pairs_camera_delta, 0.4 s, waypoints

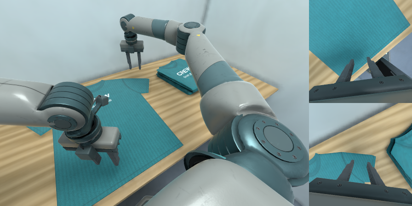R -128 -239 832, 0 63 78, 100 3 -3, 51. L -155 188 411, 0 70 71, 100 4 -3, 51. Base. Head -42 45. Camera 537, 0 -70 -71

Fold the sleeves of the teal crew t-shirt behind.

R: position x=+0 y=+0 z=-1 rotation rx=+0.1 ry=+0.0 rz=+0.0 | L: position x=+0 y=+0 z=-1 | base forward=+0 left=-39 turn_left=+13.2 | head pan=+0.2 tilt=+0.1
